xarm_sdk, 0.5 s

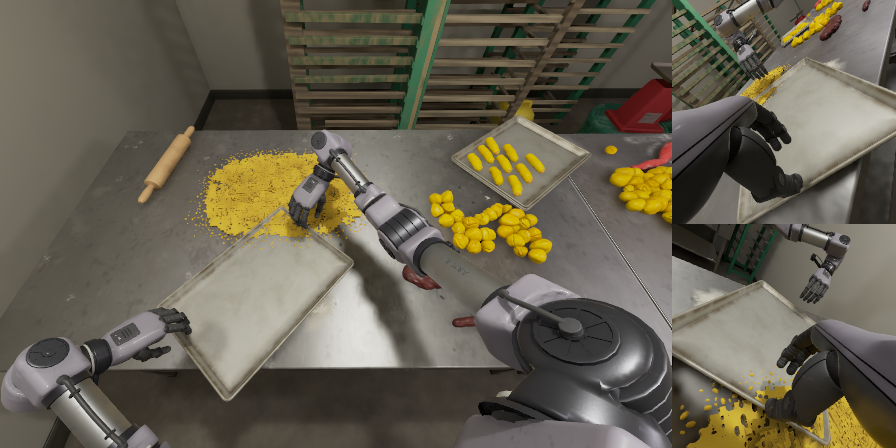R 560 -369 83, 1 18 -98, 4 98 18, 41, tips 15 19 124, 23 75 125, 5 75 125, -13 75 122, -34 75 110. L 576 86 83, -1 -18 -98, 4 98 -18, 40, tips 15 -19 124, 23 -75 125, 5 -75 125, -13 -75 122, -34 -75 110. Base. Head -51 56. Camera 205 -55 752, 35 -43 -83, -78 -63 0
right.set_servo_cartesian([560.2, -369.3, 82.9, 169.8, 0.0, 177.9])
right.set_gripper_position(365)
right.move_thumb(15.2, 18.8, 124.2)
right.move_index(23.0, 75.1, 125.4)
right.move_middle(5.0, 74.8, 125.3)
right.move_ring(-13.2, 74.7, 121.8)
right.move_little(-34.0, 75.2, 109.6)
left.set_servo_cartesian([576.1, 85.7, 82.6, -169.5, -0.3, 177.9])
left.set_gripper_position(358)
left.move_thumb(15.2, -19.4, 124.1)
left.move_index(23.0, -75.1, 125.4)
left.move_middle(5.0, -74.7, 125.3)
left.move_ring(-13.3, -74.8, 121.8)
left.move_little(-34.0, -75.2, 109.6)
base.move(0.0, 0.0, 0.0)
head.move(-51.0, 56.0)

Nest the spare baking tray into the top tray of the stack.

right.set_servo_cartesian([559.9, -369.2, 68.9, 169.8, 0.0, 177.9])
right.set_gripper_position(362)
right.move_thumb(15.3, 19.5, 124.5)
right.move_index(22.9, 74.9, 124.9)
right.move_middle(5.0, 75.2, 125.4)
right.move_ring(-13.7, 75.0, 121.8)
right.move_little(-34.1, 75.0, 109.6)
left.set_servo_cartesian([576.8, 85.7, 69.2, -169.6, -0.3, 177.9])
left.move_thumb(15.3, -19.5, 124.4)
left.move_index(22.9, -75.3, 125.2)
left.move_middle(5.0, -75.1, 125.3)
left.move_ring(-13.7, -75.2, 121.7)
left.move_little(-34.1, -75.0, 109.6)
